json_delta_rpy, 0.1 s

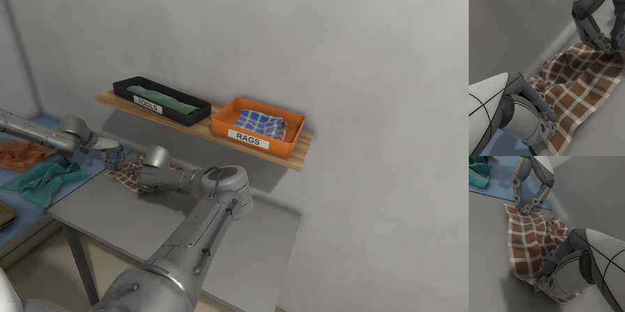R 688 163 38, 1 2 -100, 71 70 2, 0, tips 17 44 134, 25 55 136, 6 56 137, -11 51 132. L 703 351 36, 3 -4 -100, -89 45 -4, 0, tips 18 -44 134, 25 -58 136, 6 -56 135, -12 -58 132. Base. Camera 62 -352 752, 78 25 -57, 38 -91 13

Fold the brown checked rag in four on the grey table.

{"left": {"position": {"x": 0.3, "y": 0.3, "z": 0.0}, "rotation": {"roll": 0.0, "pitch": 0.0, "yaw": 0.7}, "grip": 0.41, "thumb": {"thumb_x": -0.5, "thumb_y": 4.9, "thumb_z": -0.7}, "index": {"index_x": -2.1, "index_y": 0.0, "index_z": -2.2}, "middle": {"middle_x": 0.1, "middle_y": -4.4, "middle_z": -1.9}, "ring": {"ring_x": 0.0, "ring_y": -5.8, "ring_z": -0.8}}}
